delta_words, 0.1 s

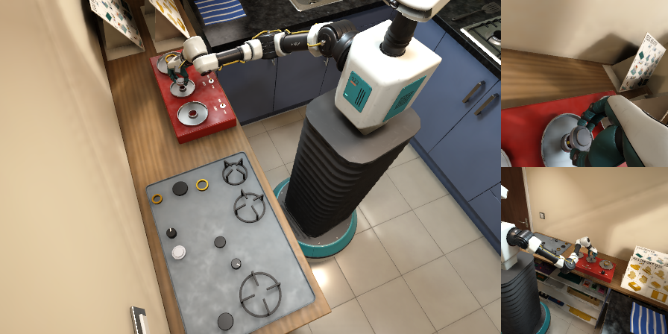R -304 945 950, 1 100 0, -89 0 46, 32, tips 16 22 124, 24 69 125, 6 69 125, -10 43 56, -22 42 51. Base. Camera 1975, 0 87 49, 100 0 0

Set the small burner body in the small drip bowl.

R down 2 close 15t500517496i499491498m501492498r500500500l500500500 B500500500
